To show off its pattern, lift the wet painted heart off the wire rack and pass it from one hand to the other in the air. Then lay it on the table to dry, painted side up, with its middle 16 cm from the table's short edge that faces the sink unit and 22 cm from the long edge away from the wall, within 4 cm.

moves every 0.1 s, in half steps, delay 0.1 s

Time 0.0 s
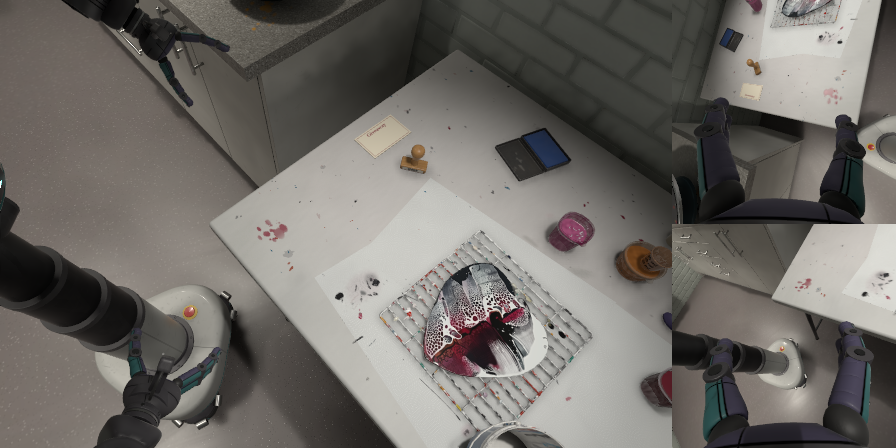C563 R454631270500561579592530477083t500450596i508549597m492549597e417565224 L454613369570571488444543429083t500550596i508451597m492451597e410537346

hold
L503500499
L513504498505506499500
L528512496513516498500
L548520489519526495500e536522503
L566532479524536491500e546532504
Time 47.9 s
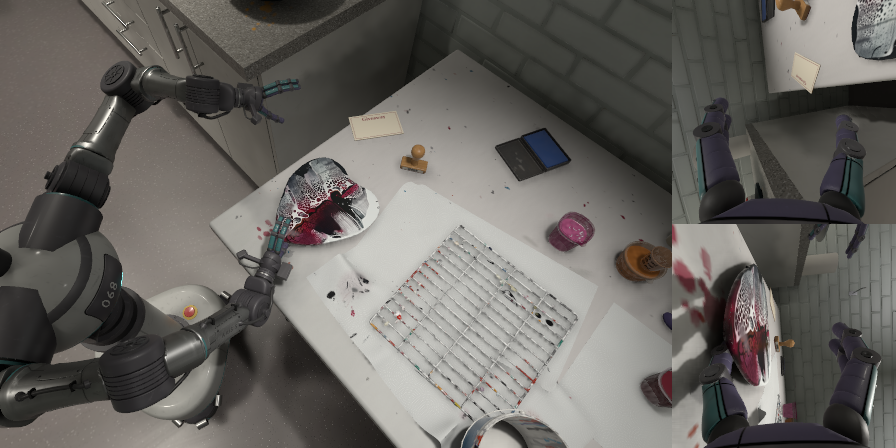C563 R480687339535500594500400500079t500453596i508544596m492543596e434654266 L479660399587541528461591488083t500550596i508450596m492450597e395661410

R499504497491500504500
R499502497489500503500
R498502499489500503500
R498502499491500504500
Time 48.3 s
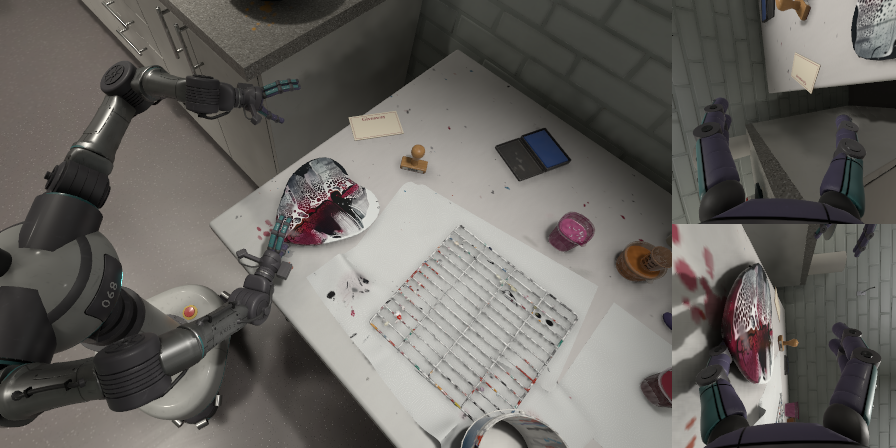C563 R480687338535506593502400506080t500452595i508544596m492543596e433651266 L479660399587541528461591488083t500550596i508450596m492450597e395661410

R499504497491500504500t500488493
R498504496492500505500t500488494
R498502496494500503500t500489494
R499502497492500502500t500489495
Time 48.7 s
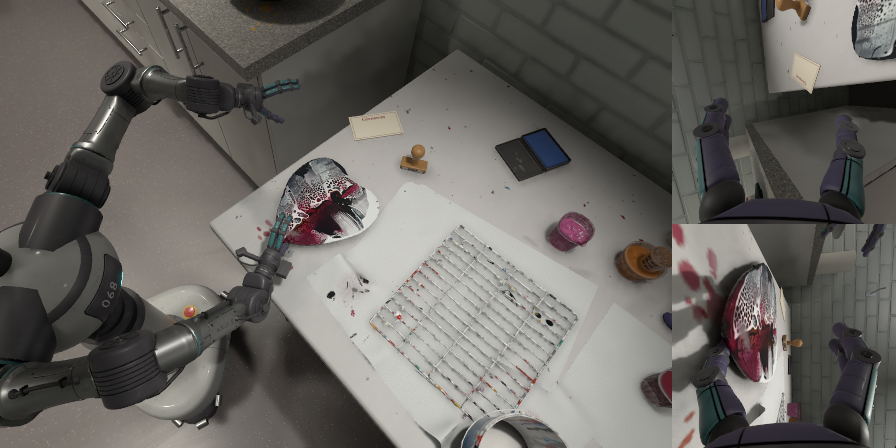C563 R480687338535512593504401511081t500451594i508544596m492543596e432649267 L479660399587541528461591488083t500550596i508450596m492450597e395661410

R499502497492500502500t500490496
R499500497494500503500t500491496
R499500497494500503500t500492497
R499500497492500502500t500493497
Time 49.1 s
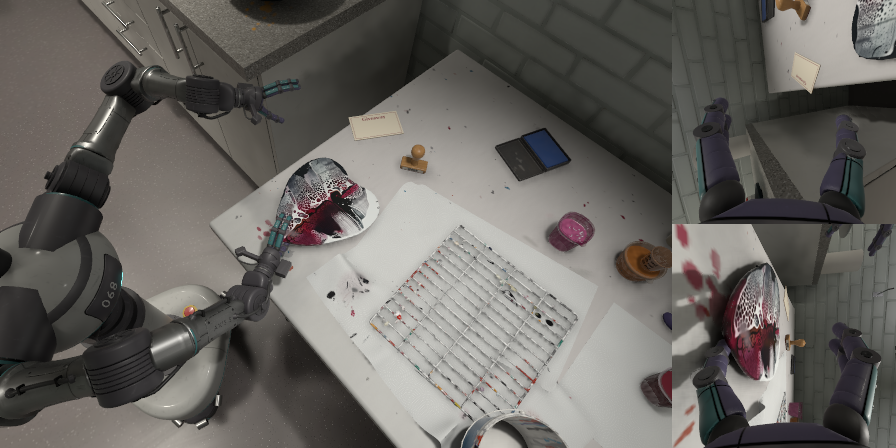C563 R480686338534516592506401515082t500450594i508544596m492543596e432647267 L479660399587541528461591488083t500550596i508450596m492450597e395661410

R499500497492500502500t500494498
R498500499494500503500t500496498
Rt500497499
R498502499497500501500t500498499
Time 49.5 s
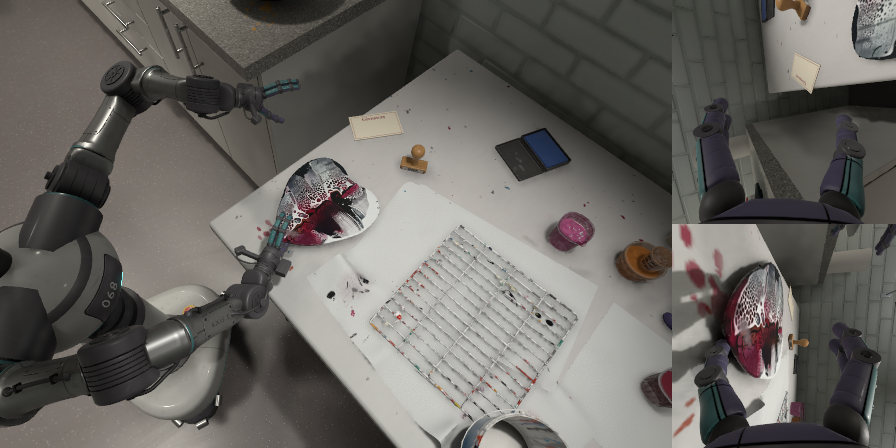C563 R479686338534521592507402520083t500449594i508544596m492543596e431645268 L479660399587541528461591488083t500550596i508450596m492450597e395661410

Rt500499499
R500500500t500499499
Rt500499500
Rt500501500
R499500495t500502501
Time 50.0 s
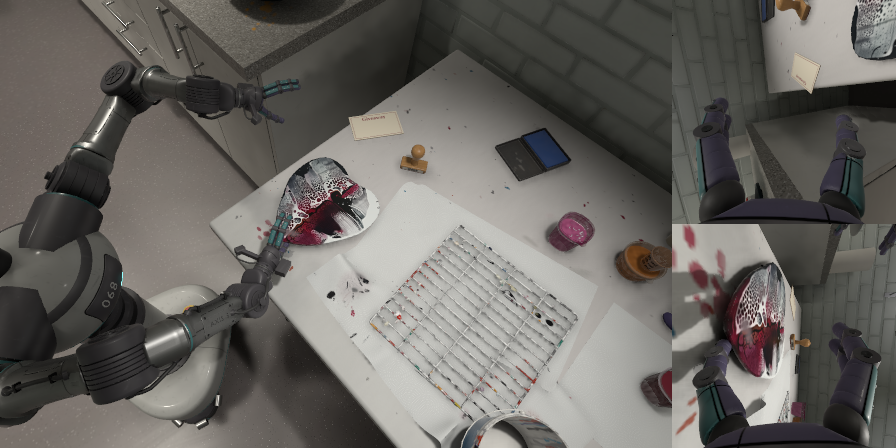C563 R479686338534522591508403521082t500450594i508544596m492543596e431645268 L479660399587541528461591488083t500550596i508450596m492450597e395661410

R495500488
R494498483t500503501
R492498482t500504501
R492498482t500504501
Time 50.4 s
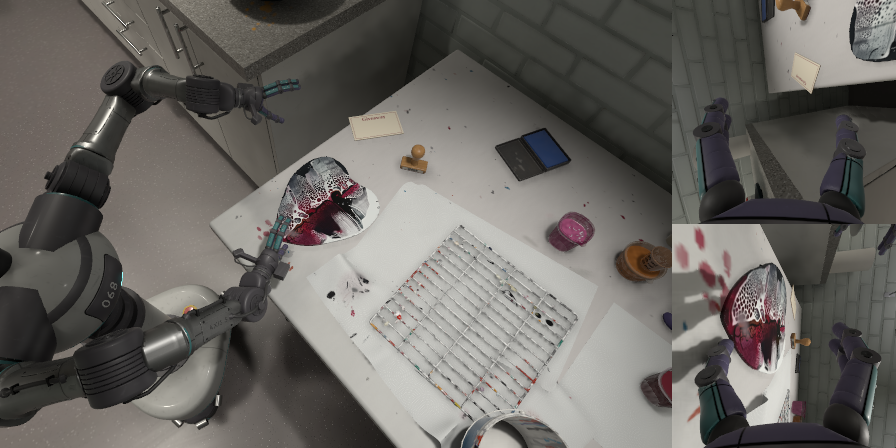C563 R479686336534522591508403521080t500452595i508544596m492543596e431644266 L479660399587541528461591488083t500550596i508450596m492450597e395661410

R492496482
R492490474t500502500
R487484467500502500500
R486474457499506502500
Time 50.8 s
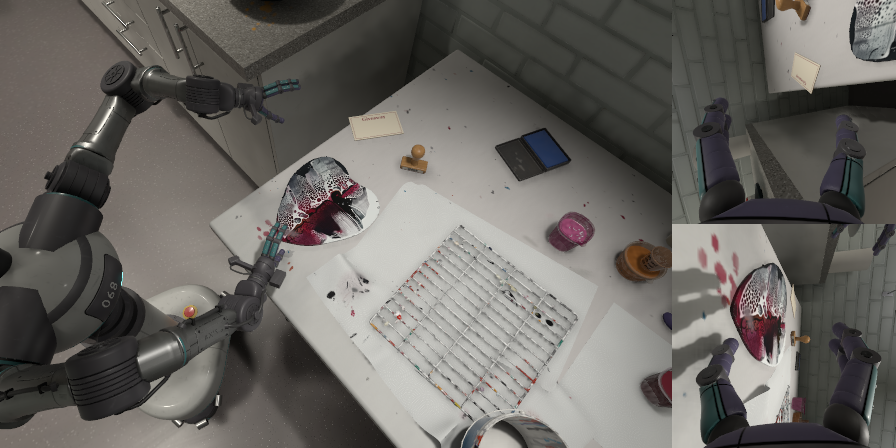C563 R477685331534522591508403521077t500455596i508544596m492543596e430642263 L480660399587541528461591488083t500550596i508450596m492450597e395661410

R484464449499514502500
R485458440497522501500
R483454434497528501500
R484450433497532501500
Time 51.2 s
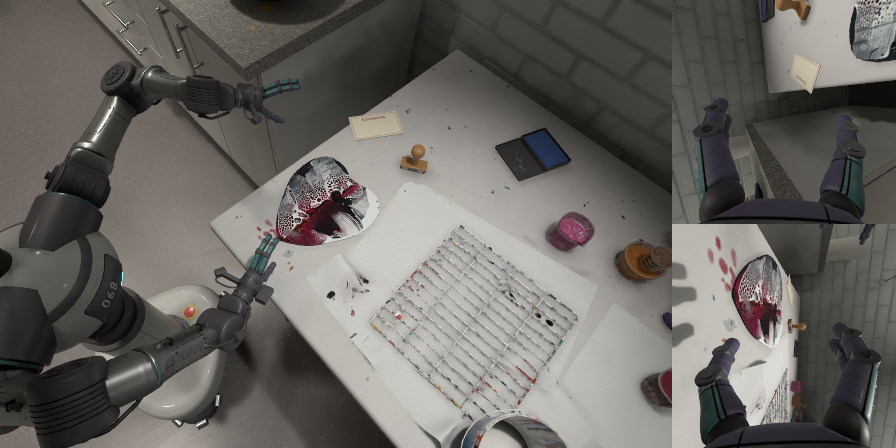C563 R474680323541523588510403521076t500456596i508544596m492543596e424633255 L480660399587541528461591488083t500550596i508450596m492450597e395661410

R484450433496532502500
R489464452497522501500
R494484478500510500500
hold
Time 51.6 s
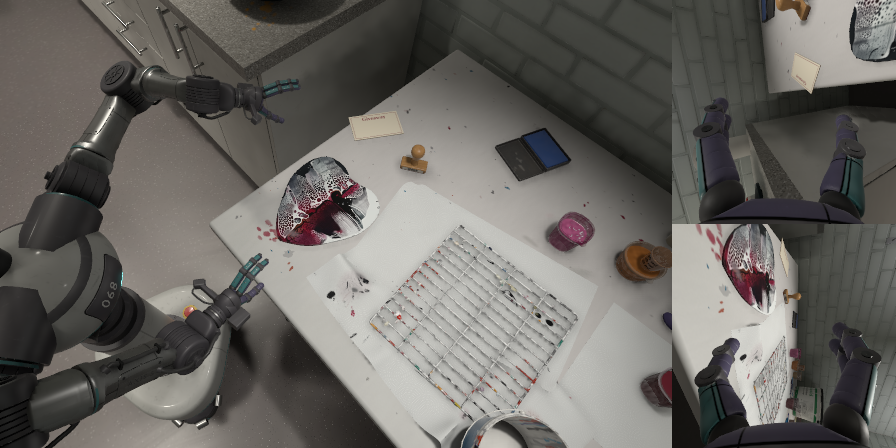C563 R471669308560526576516403520076t500456596i508544596m492543596e413621249 L479660399587541528461591488083t500550596i508450596m492450597e395661410

hold
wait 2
R501500503
hold
R502500501
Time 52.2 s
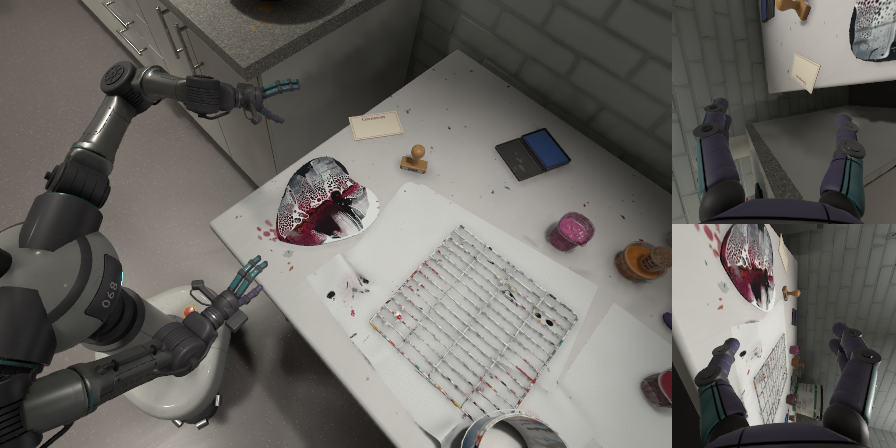C563 R471669307560525576516403520076t500456596i508544596m492543596e412621249 L479660399587541528461591488083t500550596i508450596m492450597e395661410

hold
R500500500
hold
L508504507501498498500
L532518528503492495500
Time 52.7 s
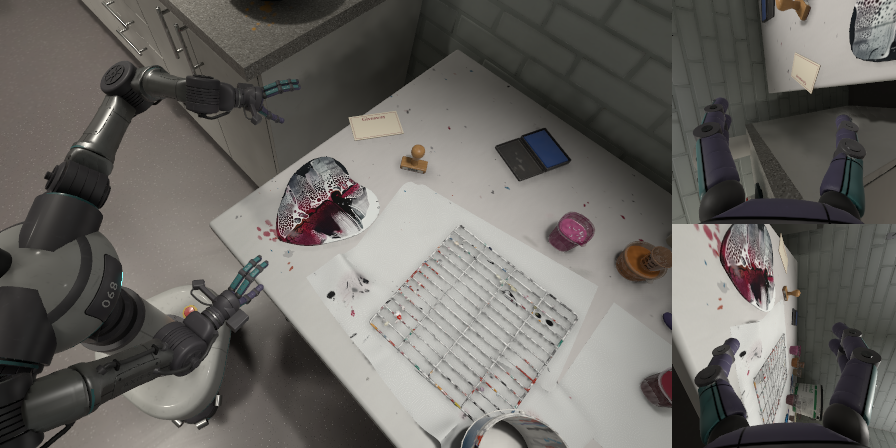C563 R471669307560525576516403520076t500456596i508544596m492543596e412621249 L480660399587541528461591488083t500550596i508450596m492450597e395661410

L557532550502488492500
L567538560503486490500
L567538560506486490500e544496484
L567538560506486490500e552500479
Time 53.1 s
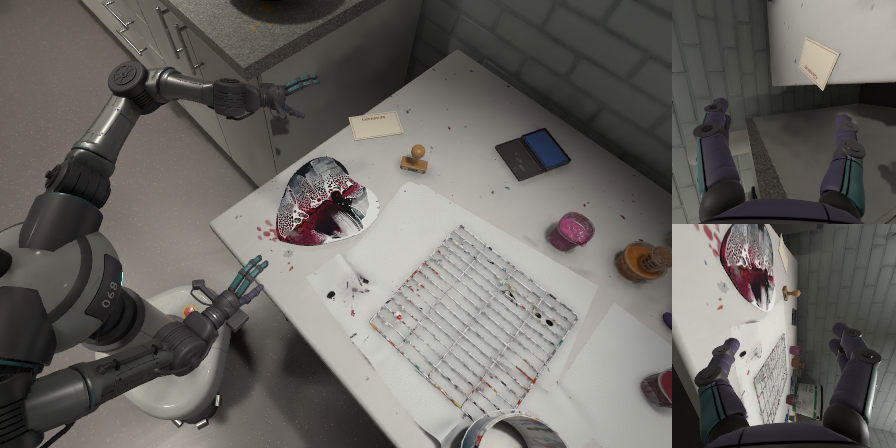C563 R471669307560525576516403520076t500456596i508544596m492543596e412621249 L491666410586535537468594487083t500550596i508450596m492450597e400659408

L567538560504486489500e555502474
L566536558504486489500e562506467
L559538553505488487500
L549540543511492481500
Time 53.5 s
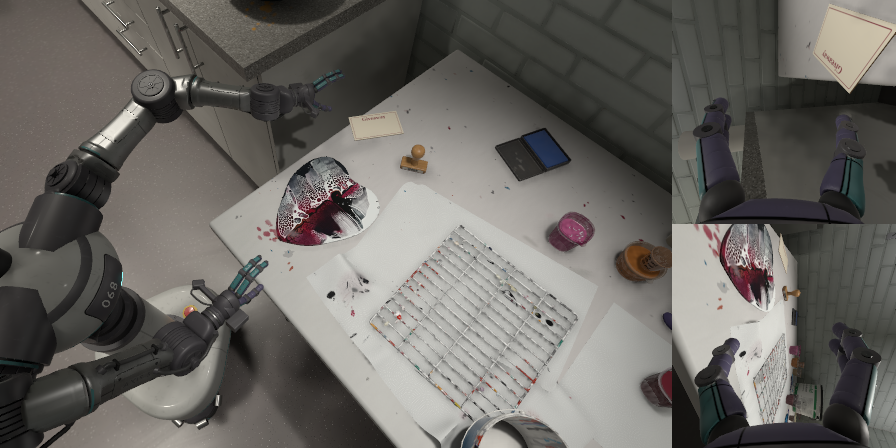C563 R471669307560525576516403520076t500456596i508544596m492543596e412621249 L506674422585527546477596488083t500550596i508450596m492450597e412660403

L539538532514496476500
L533536522514498476500
L528536516511500481500
L516532505506500490500
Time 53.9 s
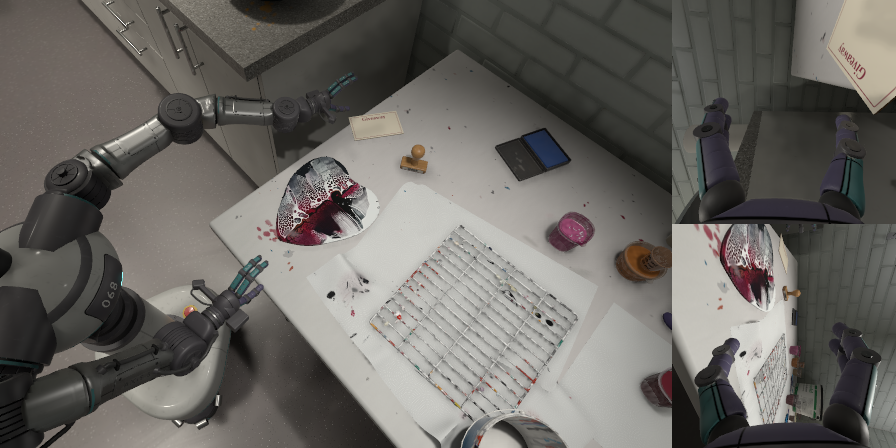C563 R471669307560525576516403520076t500456596i508544596m492543596e412621249 L514682428586508550492600496083t500550596i508450596m492450597e423668395

L508522495502502497500
L504508489500502500500
L505502484498502503500
L505498480498504503500
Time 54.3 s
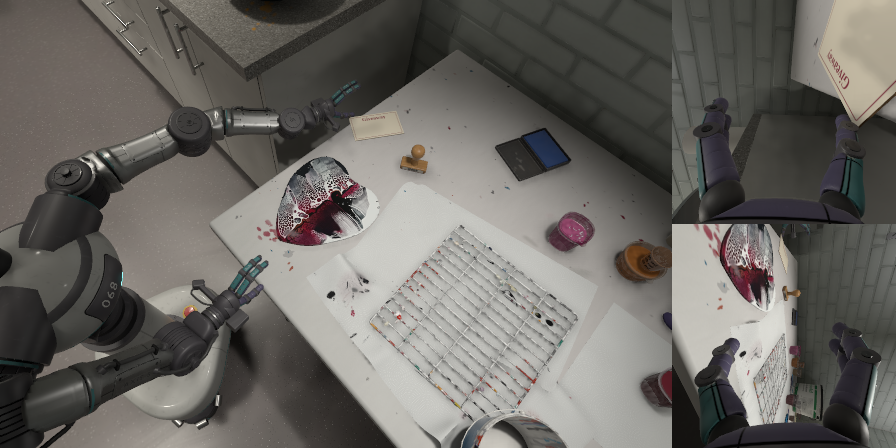C563 R471669307560525576516403520076t500456596i508544596m492543596e412621249 L516687427587506549494600498083t500550596i508450596m492450597e426673391

L507498476498506503500
L510498476499506502500
L513498466497506501500
L516498458496508502500
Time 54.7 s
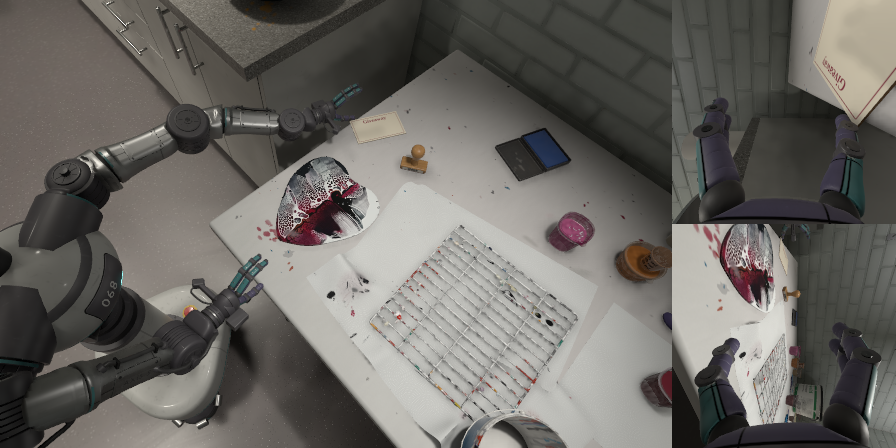C563 R471669308560526576516403520076t500456596i508544596m492543596e412621250 L516687425588508547492600498083t500550596i508450596m492450597e426672391

L522498448493510500500
R502500497 L502498497499500497500
R503500495 L502498497500500500500t500499500
hold
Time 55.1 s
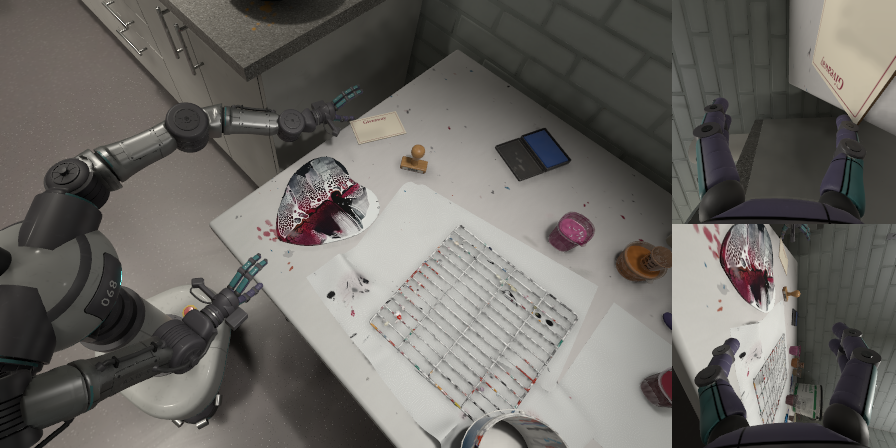C563 R471669307561525575516403520076t500456596i508544596m492543596e412621250 L517686424588508547489599503083t500551596i508450596m492450597e426671391

R499500502 Lt500498501
R499500502 L501500494
R501500503 L500498496t500498501
L496494502
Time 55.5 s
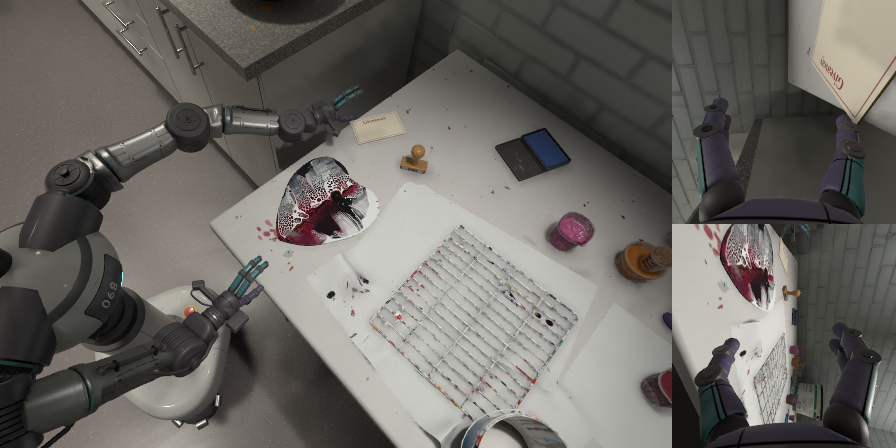C563 R471669307560525576516403520076t500456596i508544596m492543596e412621249 L517686424587509548489599502083t500551596i508450596m492450597e426671391

L489484510
L481472512494498503500
L474462505489498507500t500501500
L467454497484496511500
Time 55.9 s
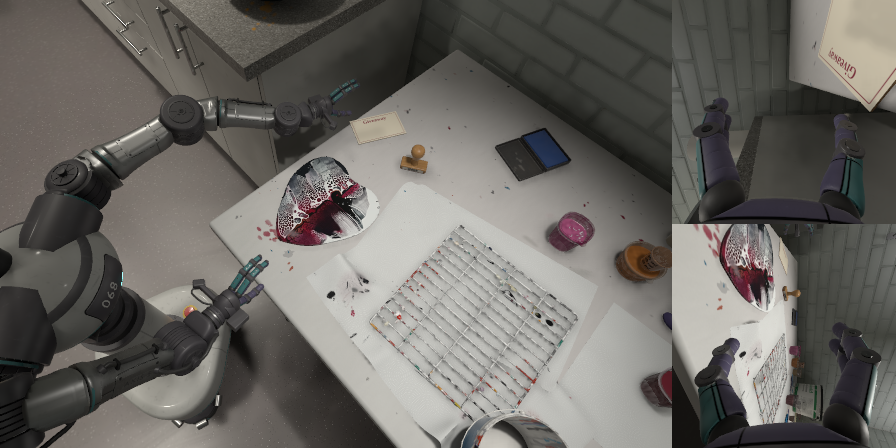C563 R471669308560525576516403520076t500456596i508544596m492543596e412621250 L514682426587512548487599498083t500549596i508450596m492450597e424668394

L462446489481496512500
L458444477482500515500
L452446467485504514500
L446446459489508514500
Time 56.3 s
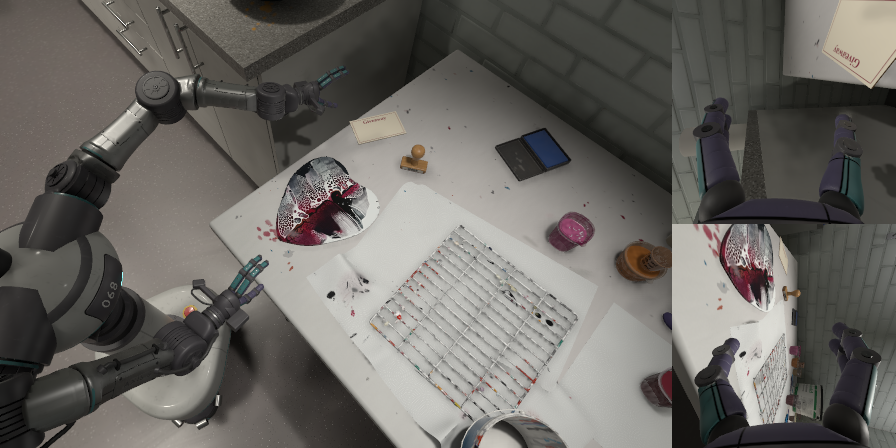C563 R471669307560525576516403520076t500456596i508544596m492543596e412621250 L505672422585526546478597486083t500550596i508450596m492450597e415658401

L441446454492510514500
L439446450494512515500e455500522
L442446449494512515500
R499500502 L459462464495508509500
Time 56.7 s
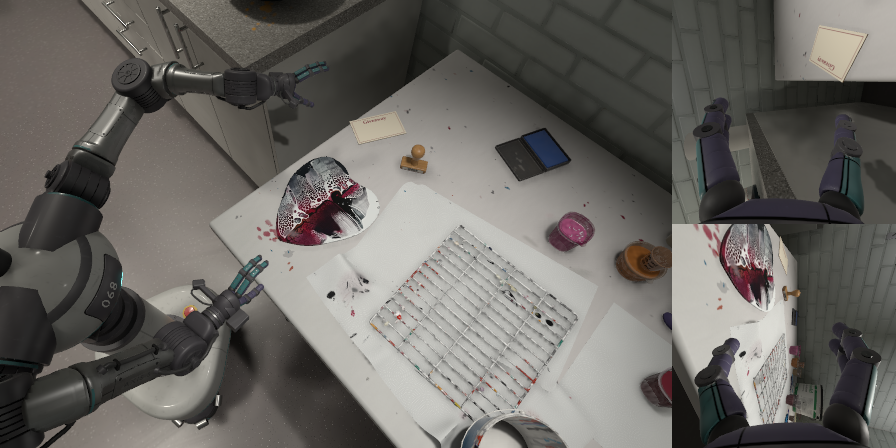C563 R471669307560525576516403520076t500456596i508544596m492543596e412621249 L493661412584538538467593482083t500550596i508450596m492450597e404656406

L481484484498502503500
hold
hold
hold
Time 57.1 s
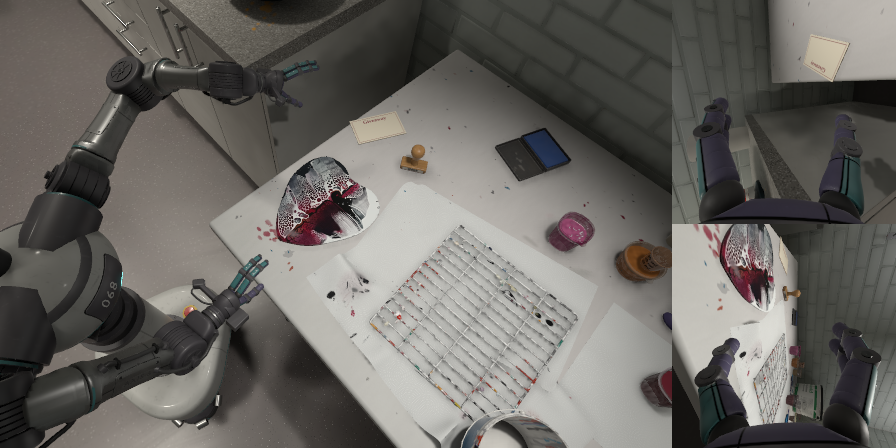C563 R471669308560525576516403520076t500456596i508544596m492543596e413621250 L489657409584541536464591482083t500550596i508450596m492450597e401655407

hold
hold
hold
hold
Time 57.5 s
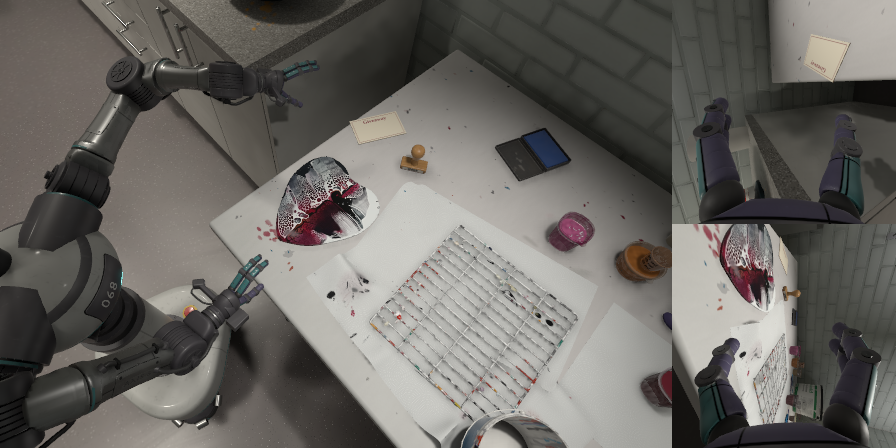C563 R471669308560525576516403520076t500456596i508544596m492543596e412621250 L489657409584541536464591482083t500550596i508450596m492450597e401655407

hold
hold
hold
hold
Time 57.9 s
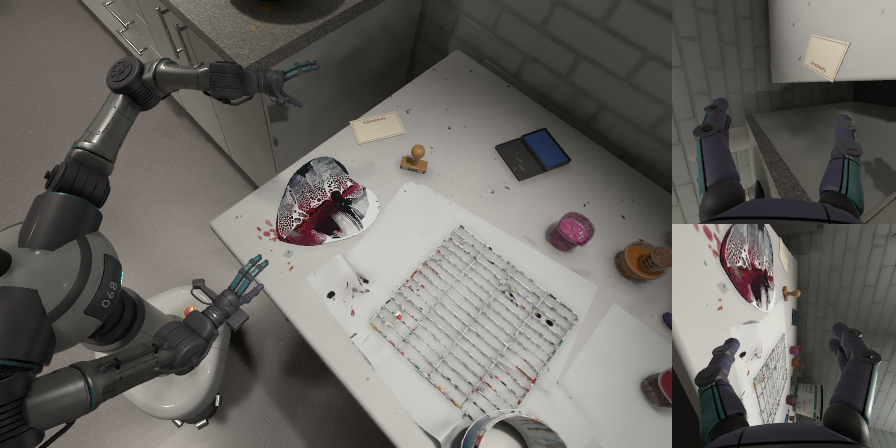C563 R471669308560525576516403520076t500456596i508544596m492543596e412621250 L489657409584541536464591482083t500550596i508450596m492450597e401655407

done
